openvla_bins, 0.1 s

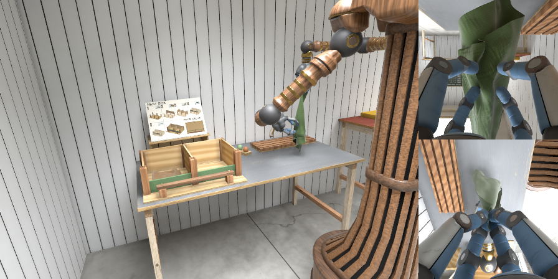R 672 -351 1628, 7 95 30, -47 29 -83, 1, tips 0 -10 181, 11 1 180, 3 11 184, -10 -3 184. L 609 -88 1685, 89 27 36, -45 47 76, 50, tips 0 35 179, 35 0 179, 0 -35 179, -35 0 179. Base. Camera 683, -7 -95 -30

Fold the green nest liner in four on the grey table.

128 128 128 128 128 128 0 128 128 128 128 128 128 128 128 128 128 128 128 124 129 127 128 128 128 66 128 128 128 128 128 128 128 128 128 128 128 128 128 128 128
